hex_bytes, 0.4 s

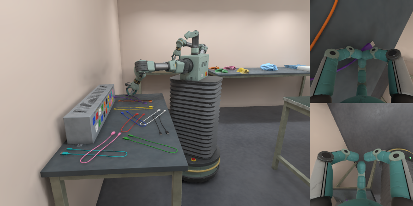R 229 218 2318, -23 93 29, 58 37 -73, 13, tips 0 -14 133, 12 7 133, -12 7 133. L -244 463 1728, -49 84 21, -77 -54 34, 0, tips 0 9 132, 7 -1 134, -6 -1 134. Base. Camera 487, 0 30 95, 100 2 0

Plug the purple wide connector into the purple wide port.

800800800800800800E858008008008008008008008008007FC84279C800800800FCD8007E47ED7DE80F7D98258157D9800800800
